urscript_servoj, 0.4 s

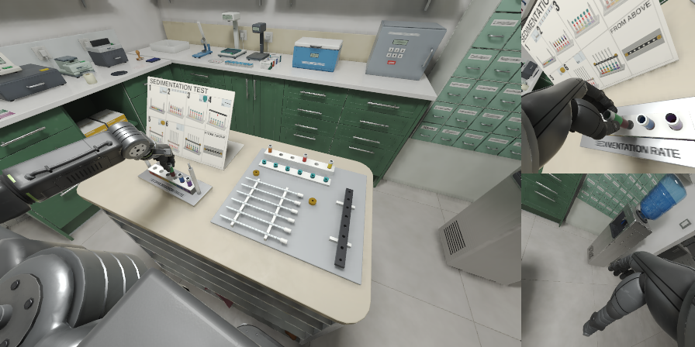R joints 4 123 5 133 83 -64 82, 416 -339 1116, 0 0 -100, 88 -48 0, 81, tips 13 -10 103, 18 89 104, 3 90 105, -11 90 102, -24 88 86. L joints 111 109 -115 114 56 -60 46, 387 549 955, 0 0 -100, -84 -54 0, 9, tips 13 -28 104, 20 -49 105, 6 -49 104, -9 -36 47, -18 -35 43. Torso joints 724. Base. Head 29 45. Camera 123 41 1397, 62 35 -70, 49 -87 0
servoj([0.0723, 2.1537, 0.0910, 2.3276, 1.4446, -1.1228, 1.4336]) # right
rq_move(0) # right
set_thumb([0.013, -0.010, 0.103]) # right
set_index([0.018, 0.089, 0.104]) # right
set_middle([0.003, 0.090, 0.105]) # right
set_ring([-0.011, 0.090, 0.102]) # right
set_little([-0.024, 0.088, 0.086]) # right
servoj([1.9298, 1.8997, -2.0006, 1.9829, 0.9775, -1.0538, 0.8109]) # left
rq_move(226) # left
set_thumb([0.013, -0.028, 0.104]) # left
set_index([0.020, -0.049, 0.105]) # left
set_middle([0.006, -0.049, 0.104]) # left
set_ring([-0.009, -0.036, 0.047]) # left
set_little([-0.018, -0.035, 0.043]) # left
set_torso([0.724])
set_base([0.000, 0.000, 0.0000])
set_head([0.5114, 0.7805])

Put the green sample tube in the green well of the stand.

servoj([0.0711, 2.1539, 0.0916, 2.3270, 1.4446, -1.1225, 1.4336]) # right
servoj([1.9226, 1.9323, -2.0480, 1.9939, 0.9244, -0.9512, 0.8554]) # left
rq_move(255) # left
set_thumb([0.015, -0.035, 0.102]) # left
set_index([0.019, -0.043, 0.104]) # left
set_middle([0.006, -0.048, 0.103]) # left
set_ring([-0.009, -0.035, 0.048]) # left
set_little([-0.018, -0.034, 0.044]) # left
set_base([0.000, 0.000, -0.0002])
set_head([0.5103, 0.7802])
